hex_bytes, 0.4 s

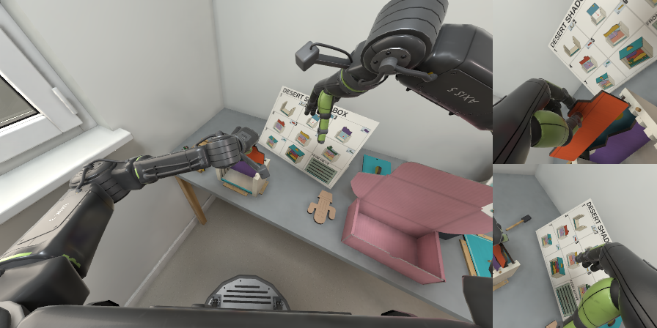R 173 241 351, 0 100 0, 3 0 100, 96, tips 15 -12 123, 21 106 124, 4 106 125, -13 107 122, -28 104 102. L 1 403 421, -9 90 42, -54 31 -78, 0, tips 22 -58 117, 22 -74 127, 6 -44 74, -10 -40 67, -21 -39 60. Base. Head 2 48. Camera 597, 0 75 66, 100 0 0

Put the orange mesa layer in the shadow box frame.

8008008008008008000008008008008008008008008008008008008008008008007FF83D7CF7EB73184EFFF800800800800800800800800800800800800800800800800800800800800
